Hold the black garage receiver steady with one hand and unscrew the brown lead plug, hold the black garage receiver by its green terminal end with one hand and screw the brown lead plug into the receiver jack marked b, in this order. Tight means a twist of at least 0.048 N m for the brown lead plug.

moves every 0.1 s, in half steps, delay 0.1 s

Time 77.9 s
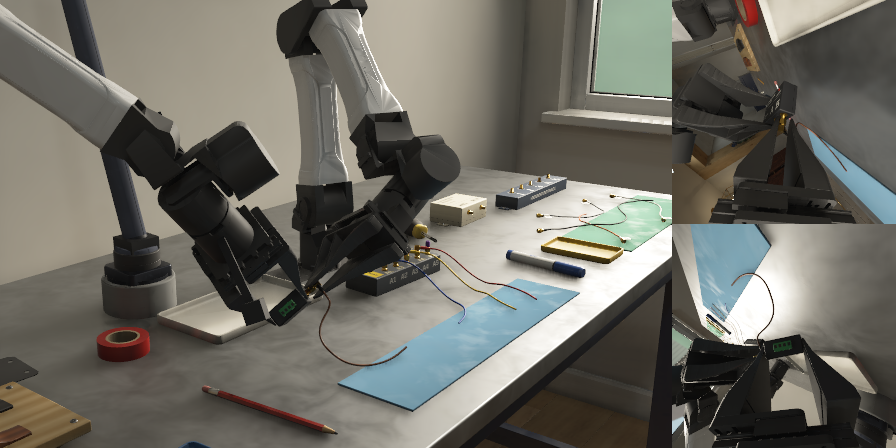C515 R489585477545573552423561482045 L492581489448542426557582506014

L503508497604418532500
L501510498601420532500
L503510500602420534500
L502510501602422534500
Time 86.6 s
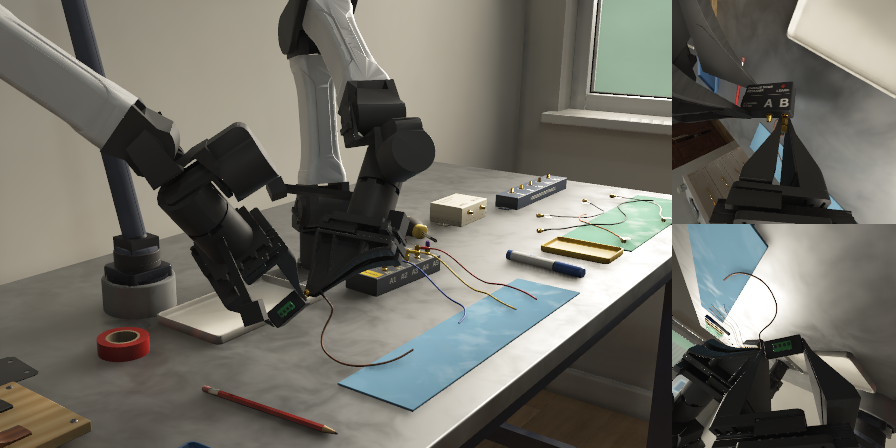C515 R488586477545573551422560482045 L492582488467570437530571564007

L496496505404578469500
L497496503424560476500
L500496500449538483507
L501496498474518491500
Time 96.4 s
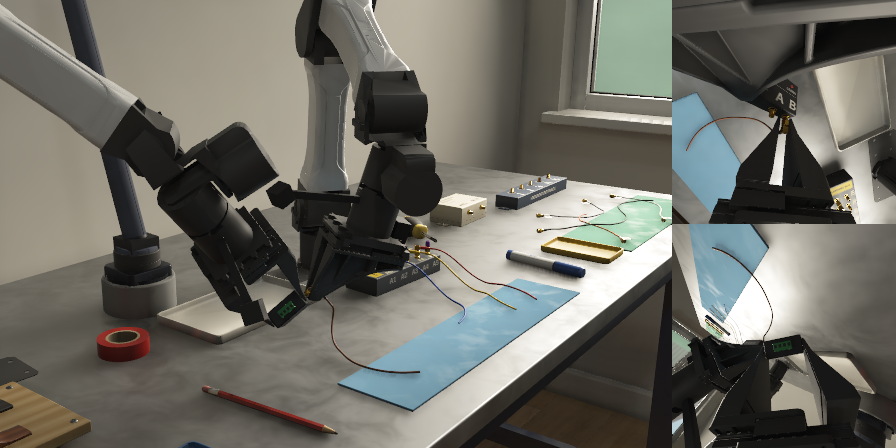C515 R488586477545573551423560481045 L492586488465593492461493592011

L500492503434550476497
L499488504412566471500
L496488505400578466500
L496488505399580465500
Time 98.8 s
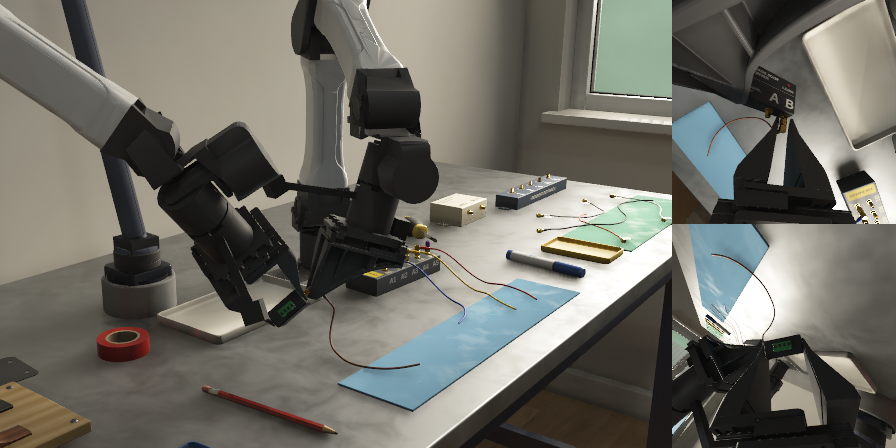C515 R488586477545573551423561482045 L492585488467593485468504595014

hold
hold
hold
L500502500504498501497
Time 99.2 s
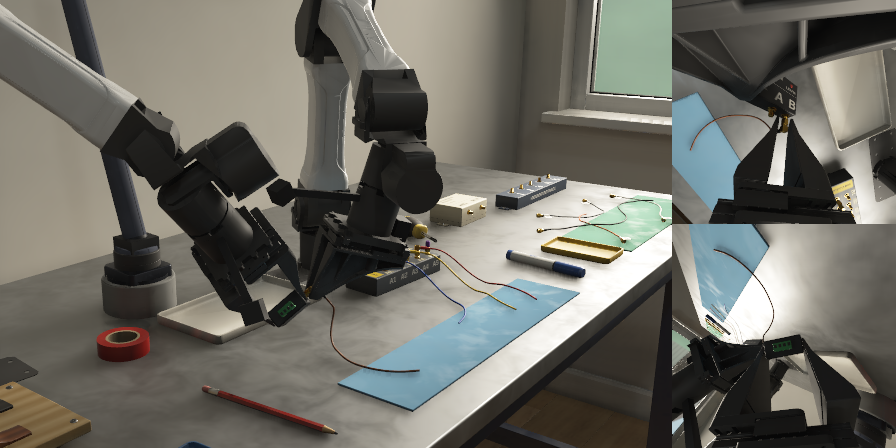C515 R488586477545573551423561482045 L492585488465593491461494592014

L500502500502500501500
L499498502487512494497
L499496502465528486500
L500494503434548476497
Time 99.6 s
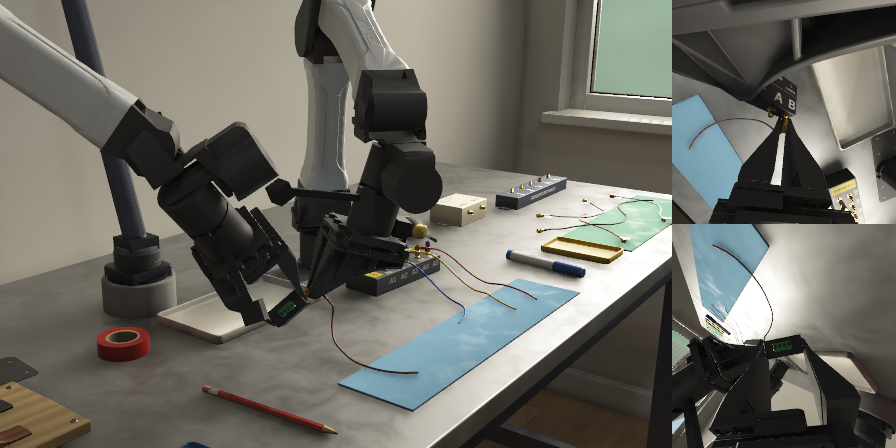C515 R488586477545573551423561482045 L492585488466593488465499594009

L497490503412566471500
L495490506402576468500
L495490506399580465500
L495490506397580464500
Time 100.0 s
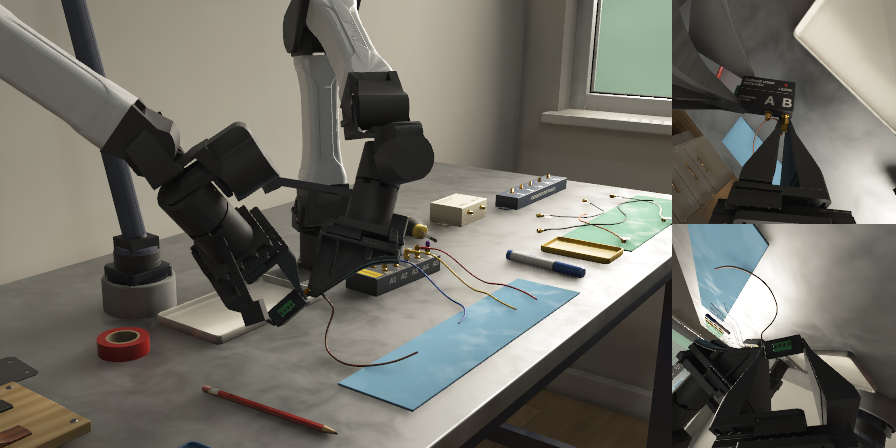C515 R488585477545573552423561482045 L492583487471581450509555583007

L495492509397580464500
L495494509396582465500
L496496507402578468500
L499496504424560476500
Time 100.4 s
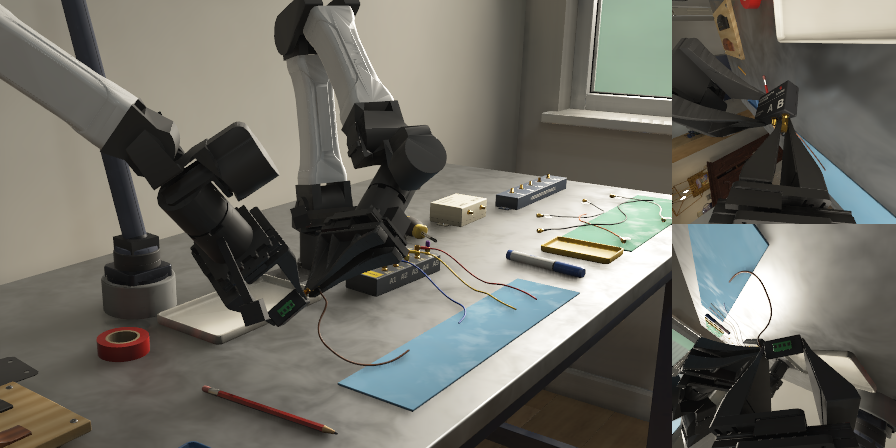C515 R488585477545573552423561482045 L492582488452546425555582515007

L502496501452538486507
L502496501475518492500
hold
hold
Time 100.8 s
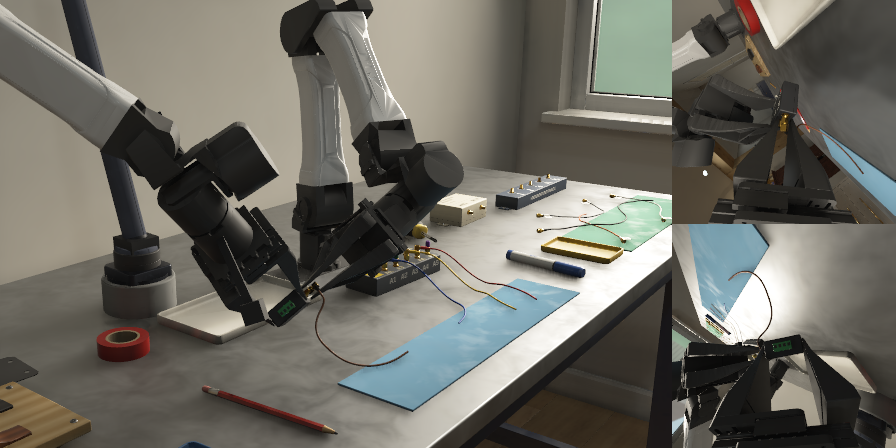C515 R488585477545573552423561482045 L491581489438529427562576478014

L501500498506496502500
L503502497537472512500
L503504497573442522500
L501504496595424527500
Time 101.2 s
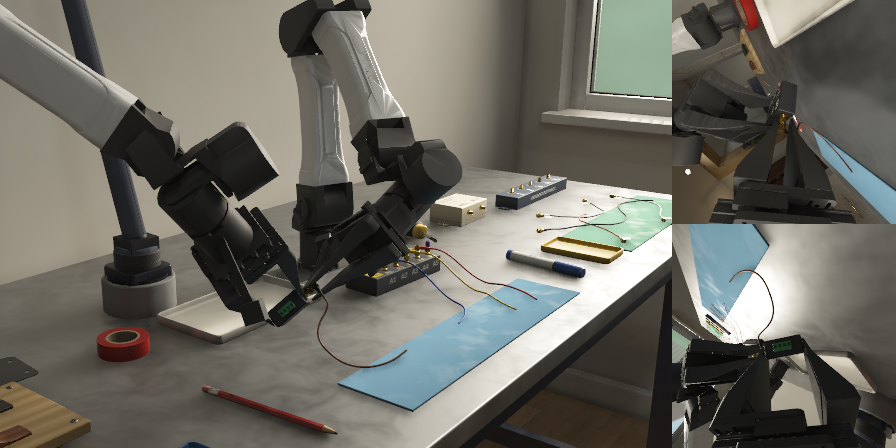C515 R488585477545573552423561482045 L492582489444537426559581496014

L501506496601420529500
L503510497601420532500
L503510500602422534500
L503510500602422534500
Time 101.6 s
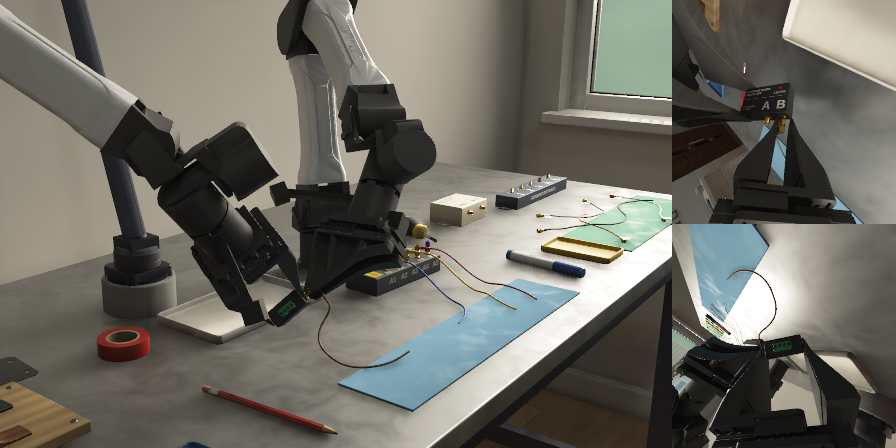C515 R488585477545573552423561482045 L491583488468575441524566571014

L503510500602422534500
L502508501594428531500
L502508501579440527500
L500504500551462517500
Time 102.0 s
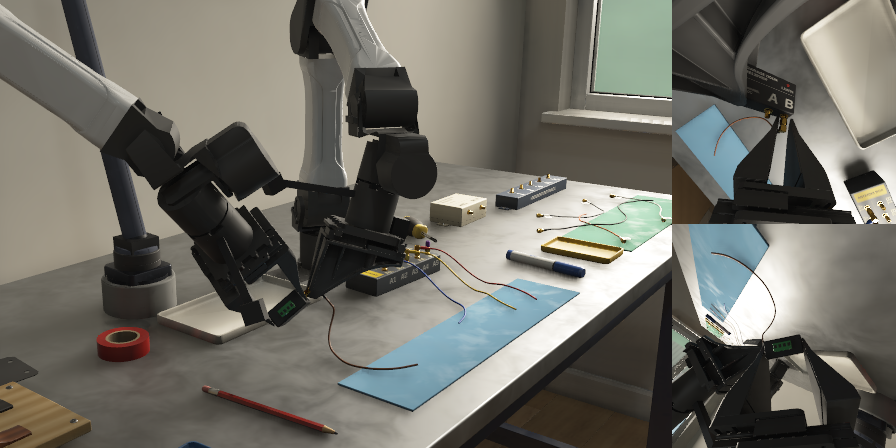C515 R488585477545573552423561482045 L492585488468593481472509595014

hold
L500500500
hold
hold
L500502500503498500497
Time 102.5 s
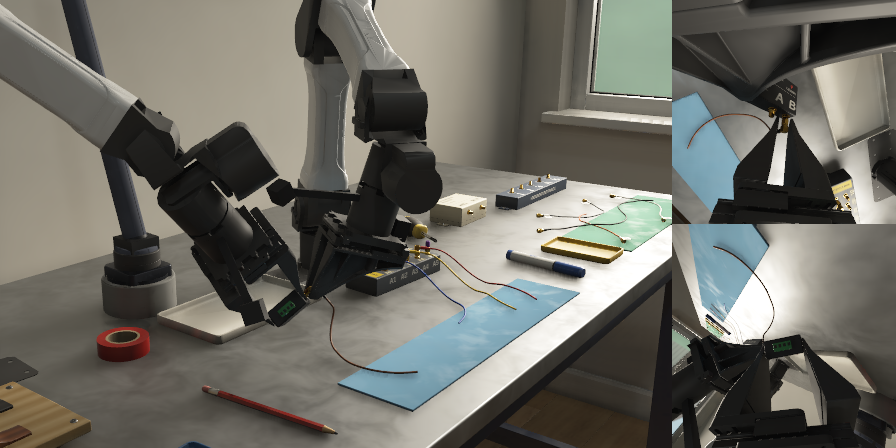C515 R488585477545573552423561482045 L492585488465593492461493592014

L500502500502500501500
L500500500487512494497
L499496502465528486500
L500492503434548476497
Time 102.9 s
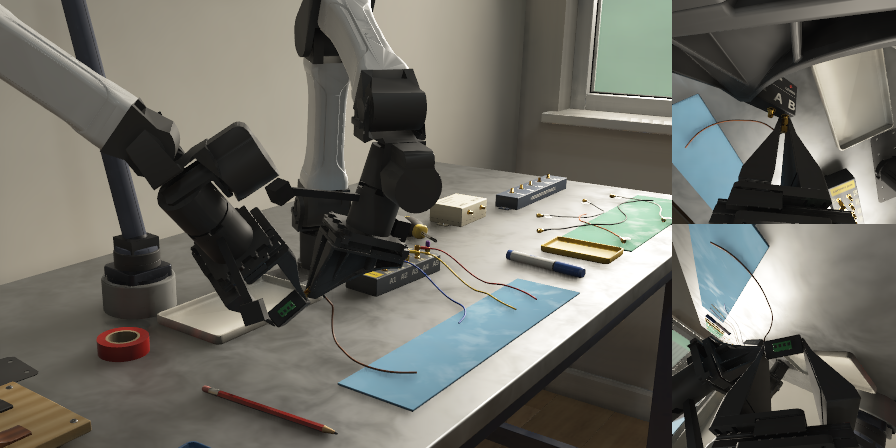C515 R488585477545573551423561482045 L492585488466593488464499593008

L497490503412568468500
L496490505400578463500
L498492506399580465500
L496490507397582464500
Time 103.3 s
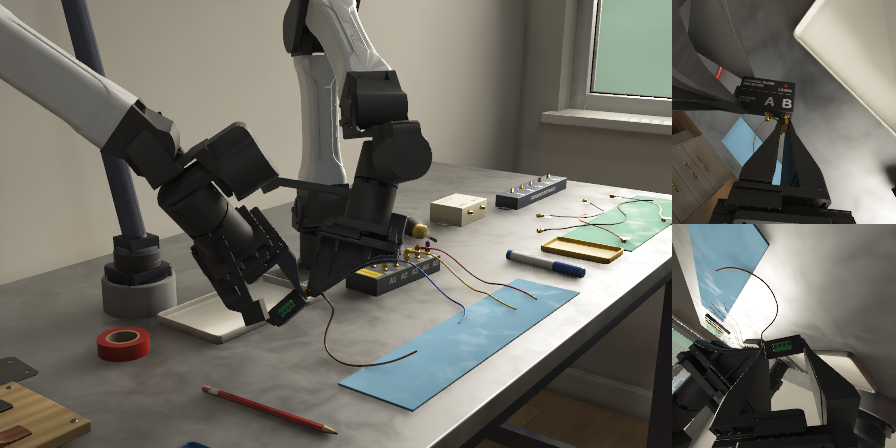C515 R488585477545573552423561482045 L492583487472582450509554583007

L496492507397582464500
L498494509396582465500
L498496509401580469500
L499496507424560476500
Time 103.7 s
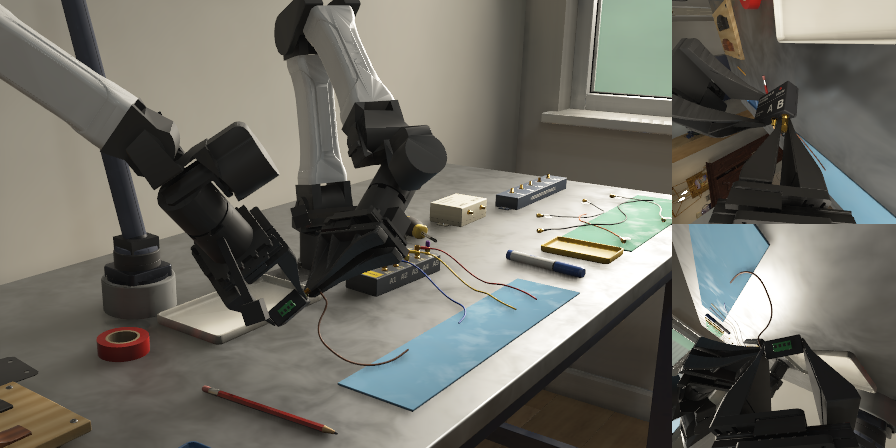C515 R488585477545573552423561482045 L492582488452546426555582516007

L500496503450538485507
L502498501475518492500
hold
hold
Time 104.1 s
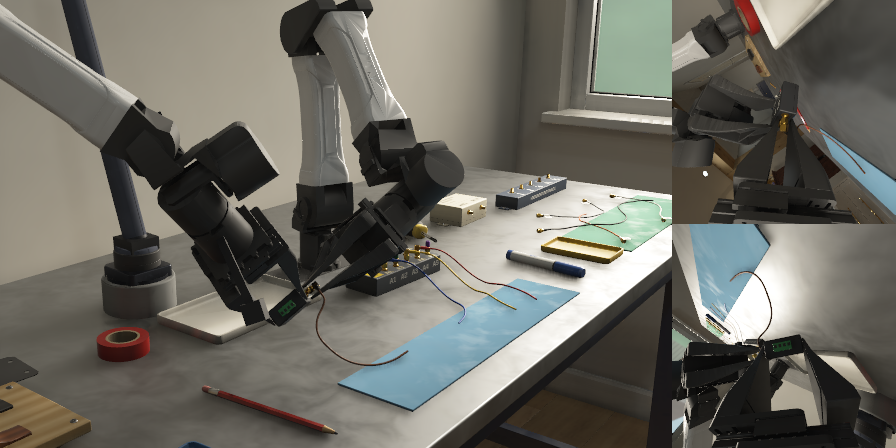C515 R489585477545573552423561482045 L492581489438530427562576478014

L501500498504496501500
L500500497537470512500
L503502497573442522500
L501502496593426529500
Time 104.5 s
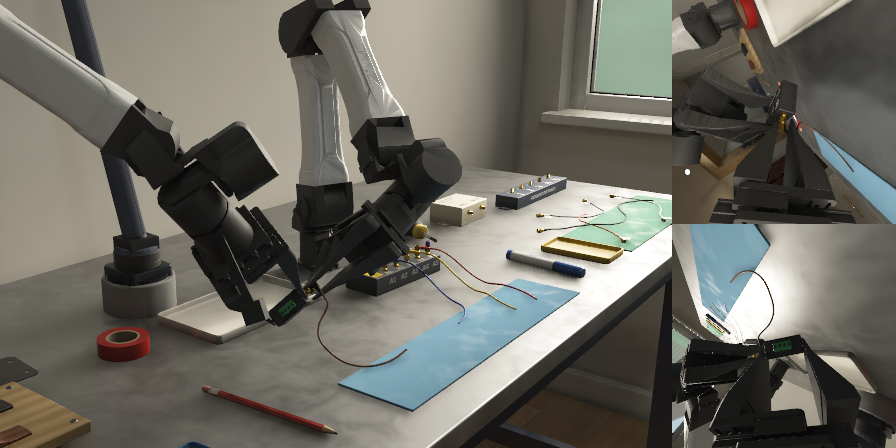C515 R489585477545573552423561482045 L492581489445538426559580497014

L503506497601420532500
L503510497601420532500
L501510498601422532500
L501510498602422534500
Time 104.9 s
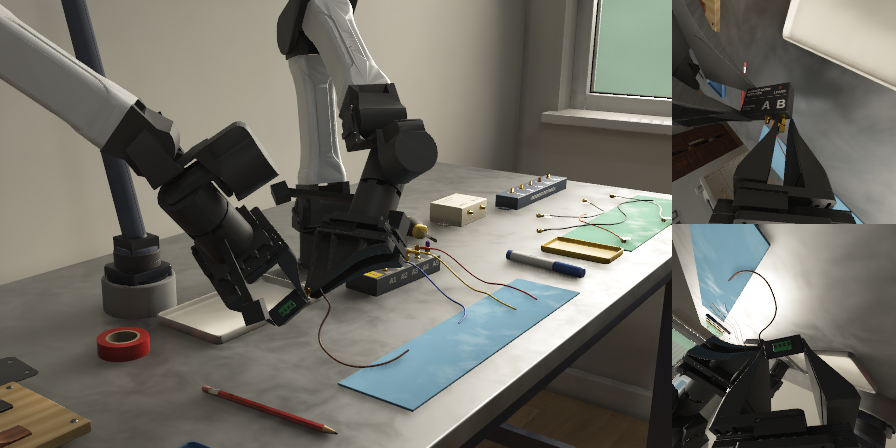C515 R489585477545573552423561482045 L492583488468575442523566571014

L500508500601422532500
L499508502592430530500
L500506500579440527500
L502504501551462517500
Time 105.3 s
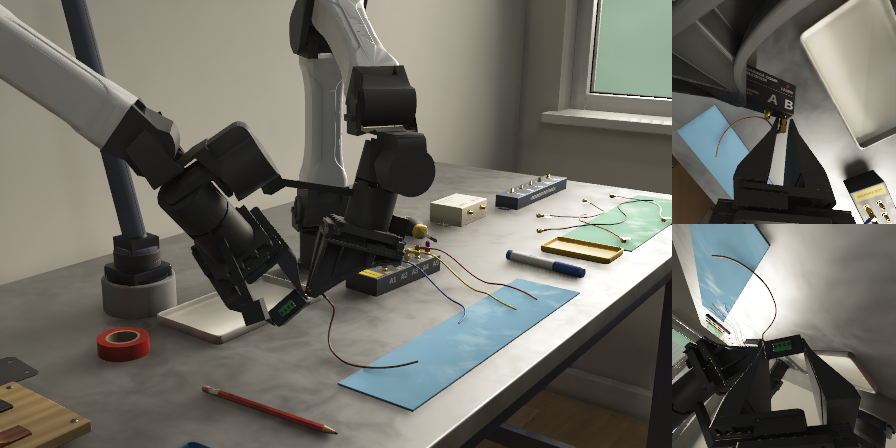C515 R489585477545573552423561482045 L492585488469593481472510595014

L499502502525484508500
hold
hold
hold
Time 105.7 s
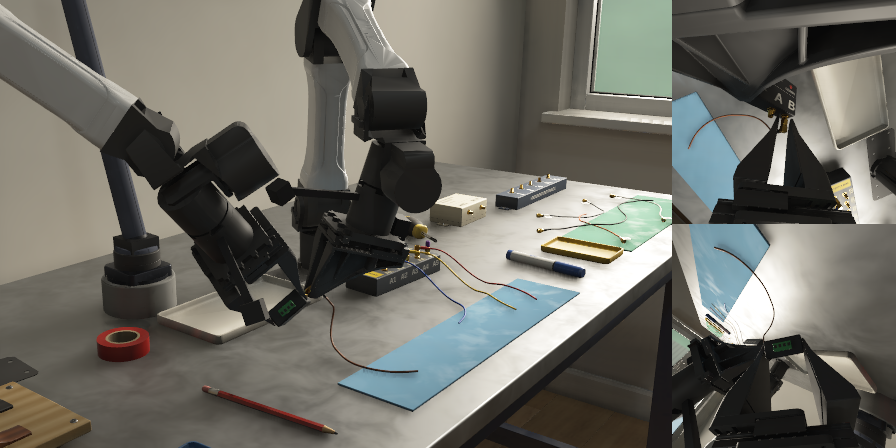C515 R489585477545573552423561482045 L492585488465593492461493592014

L500502497502498501497
L500500500500500500500
L500498500487512494497
L502496501465528486500
L502492501434548476497
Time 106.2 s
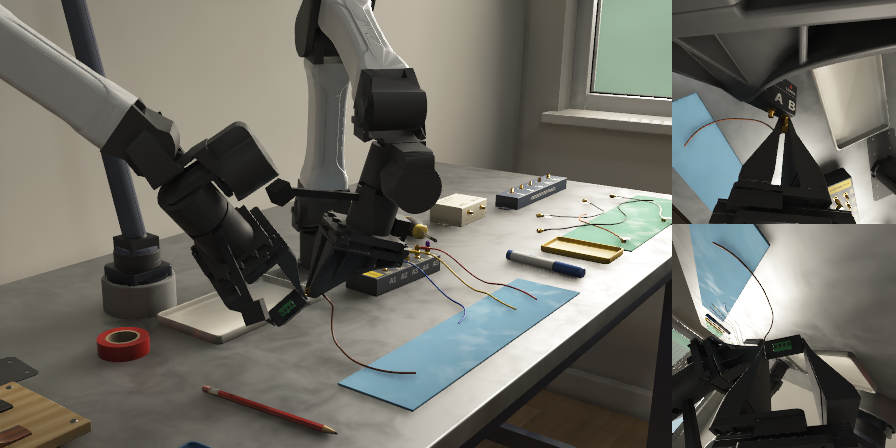C515 R489585477545573552423561482045 L492585488465593491462495593008

L500490503411566470500
L499490504399578465500
L498490506399580462500
L499492507399580462500
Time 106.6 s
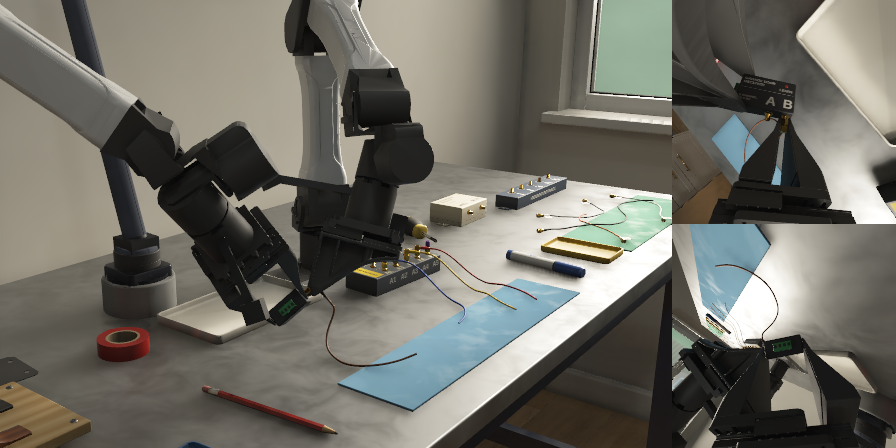C515 R489585477545573552423561482045 L492583488471584455502548588008

L501492506397580464500
L501494506395582464500
L501496506399578465500
L502496501418560473500
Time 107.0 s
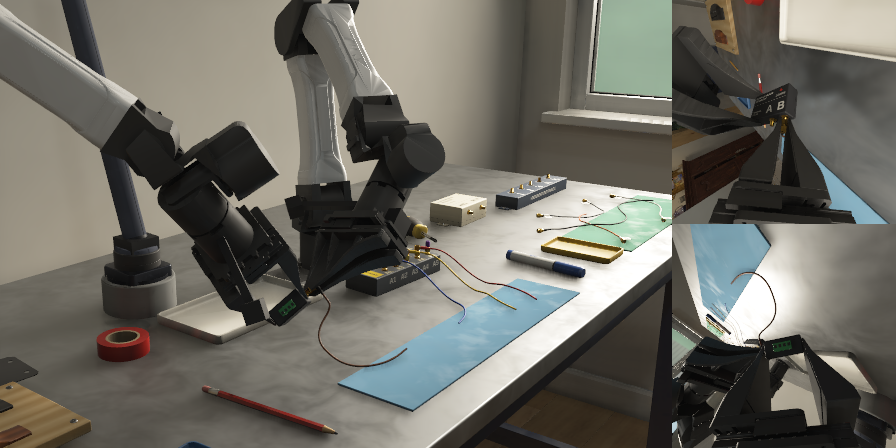C515 R489585477545573552423561482045 L492582489455552427549582528008

L503494497444538482506
L503492497469520490500
L503494497
hold
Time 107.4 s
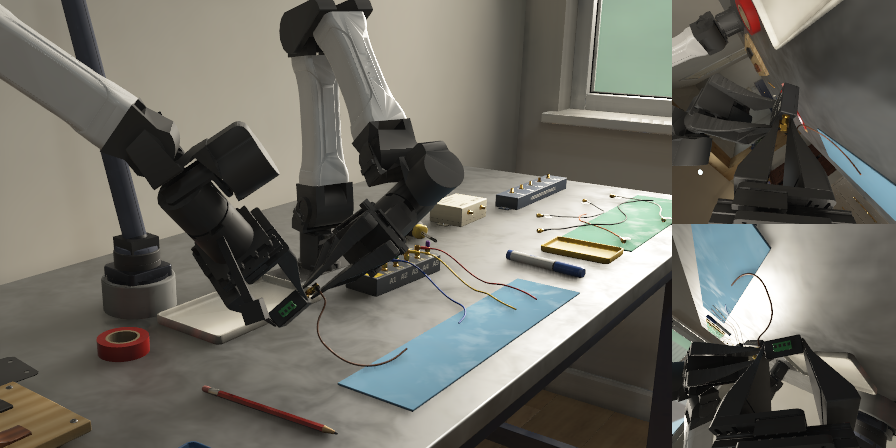C515 R489585476546573551423561482045 L492581489438530427561577480014

L503498497504496501500
L502498494536472510500
L504500493571442521500
L502500491595424527500
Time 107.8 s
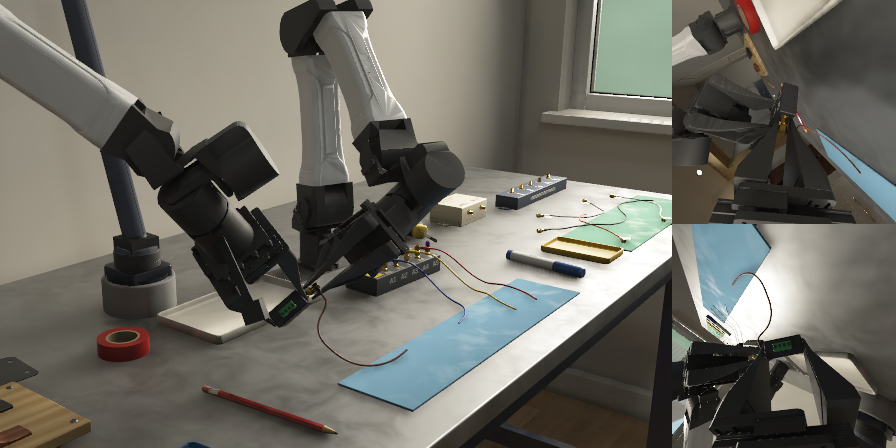C515 R489585476546573551423561482045 L492581489441534426560579488014

L502504494599420531500
L503510497602420534500
L503512500602420534500
L503512500604420535500
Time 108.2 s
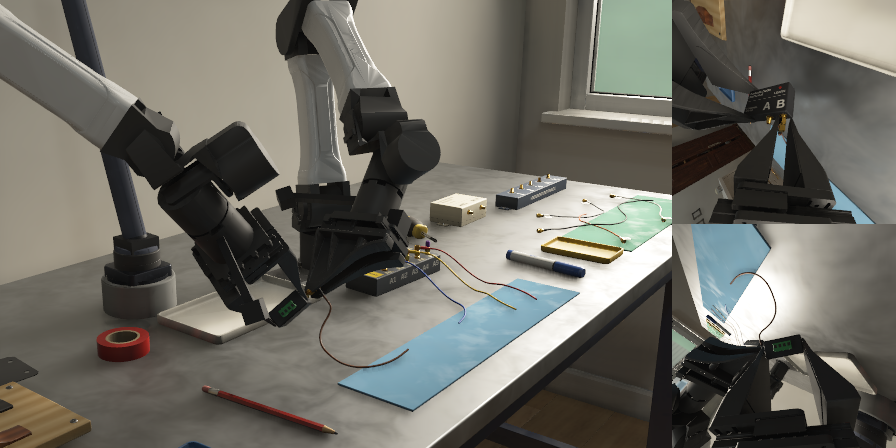C515 R489585476546573551423561482045 L492582488464566434536575555014

L502512501604422535500
L502510504595428530500
L499508504580440526500
L500504503551462517500
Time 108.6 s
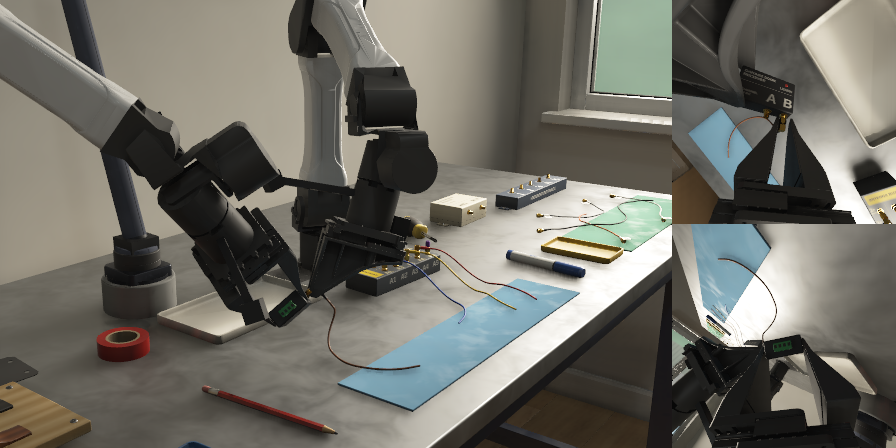C515 R489585476546573551423561482045 L492585488469592477476516596014

L500502503525484508500
hold
hold
hold
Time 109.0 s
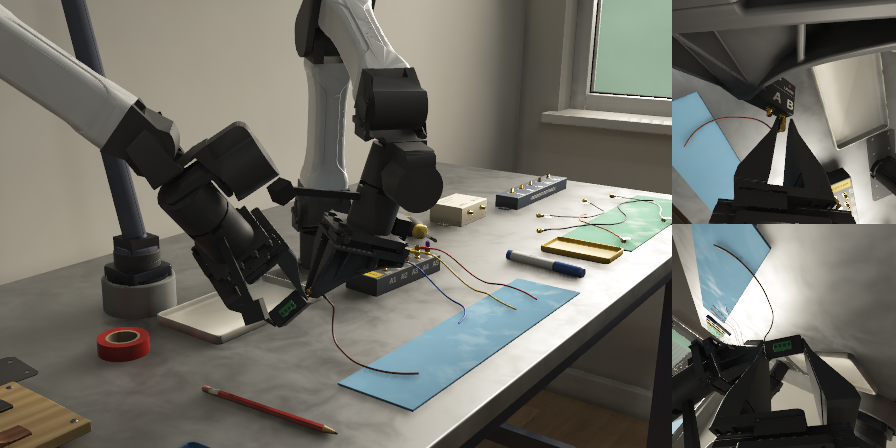C515 R489585476546573551423561482045 L492585488465593492460493592014

L501502498498502499496
L500500500495504496500
L499502502495504496497
L499502504498502499497
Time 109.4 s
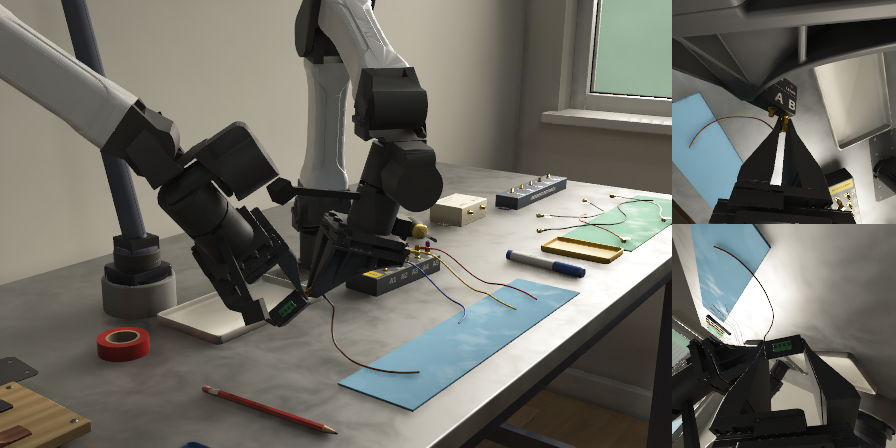C515 R489585477545573551423561482045 L492585488466593491462495592009

hold
hold
hold
L500496503466526487500
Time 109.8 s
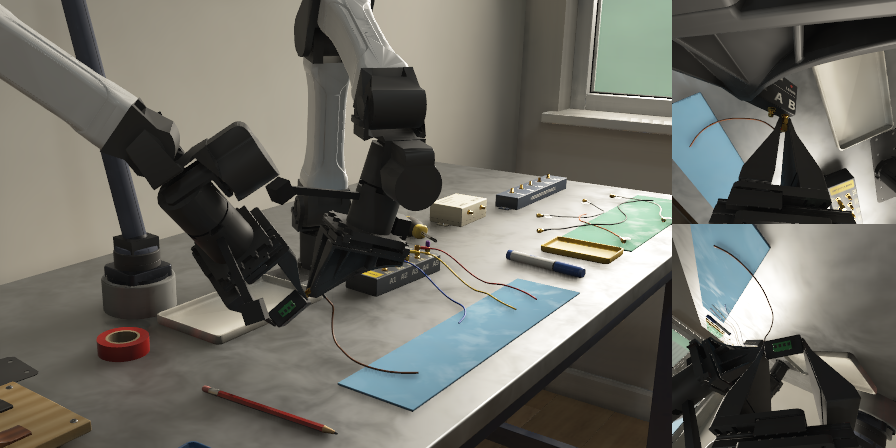C515 R489585477545573551423561482045 L492585488466593490461496592008

L500492503439548480500
L499494504446544481500
L499496502474522491500
hold
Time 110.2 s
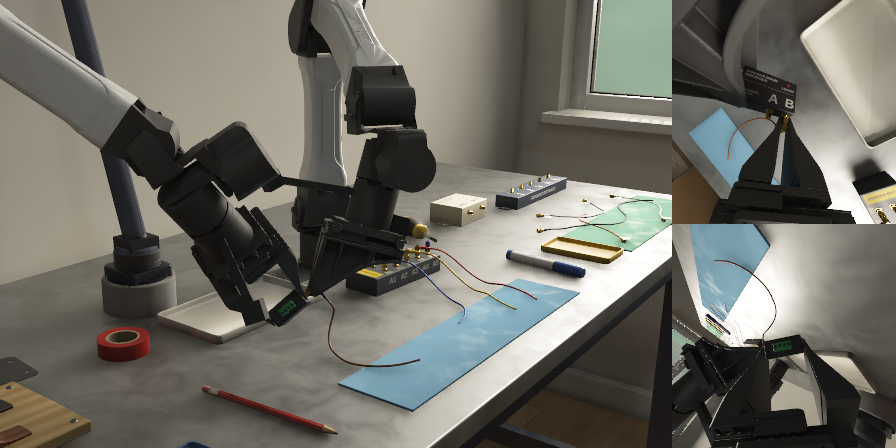C515 R489585477545573552423561482045 L492584488471591471483525595008

hold
L500496503463530488500
L499494504434552476500
L499496504443544478500
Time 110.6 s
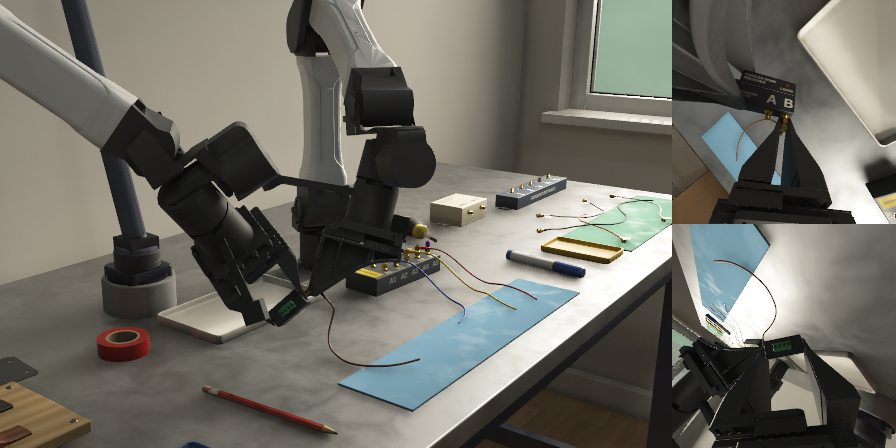C515 R489585477545573552423561482045 L492583488471588461495539592008

L497498503471522488500
L497500503493508496500
hold
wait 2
L499500504500502500506
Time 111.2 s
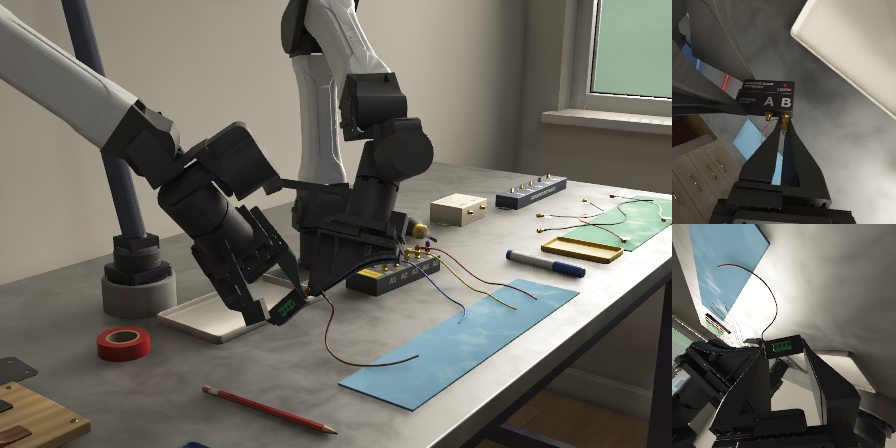C515 R488585477545573552423561482045 L492583488472581449511555583008

hold
hold
hold
L499500504493506499500
L498496506471524491500
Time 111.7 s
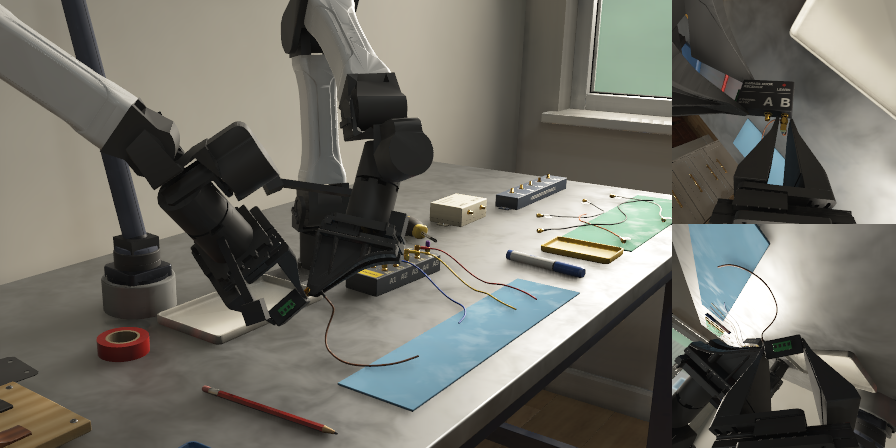C515 R488585477545573552423561482045 L492583488472582450511555583014

L496494507447542482500
L496494507431552476500
L499496504430554475500
L499498504437550479500
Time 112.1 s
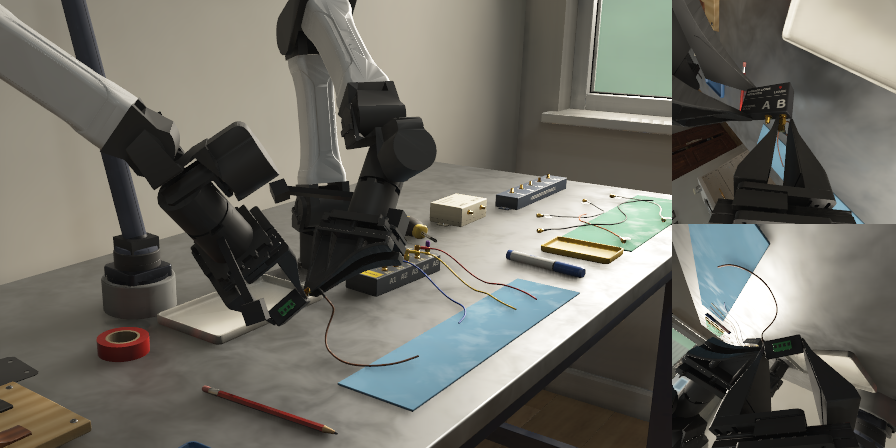C515 R488585477545573552423561482045 L492582489466568435533573560014

L500498503450540485503
L504494508480516493500
L508488512504494501503
L510484519522480508500
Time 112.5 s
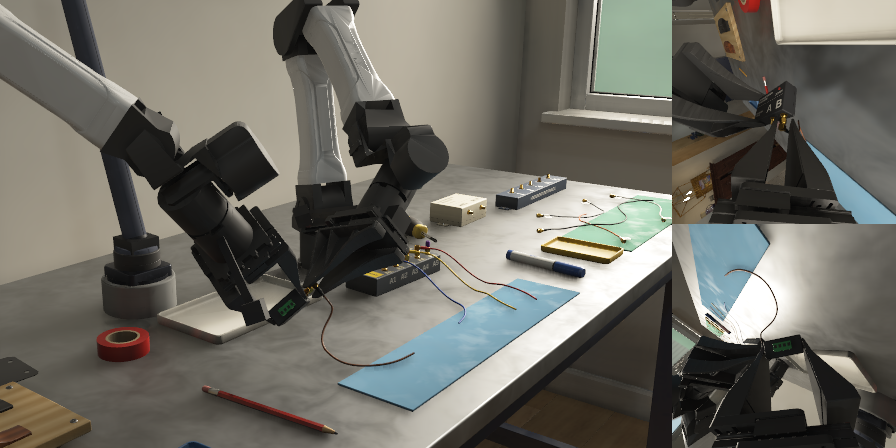C515 R488585477545573552423561482045 L492581489455550426552582524017

L512482520529476509500
L510480519528478507500
L508484515519484505500
L505490509510490503500
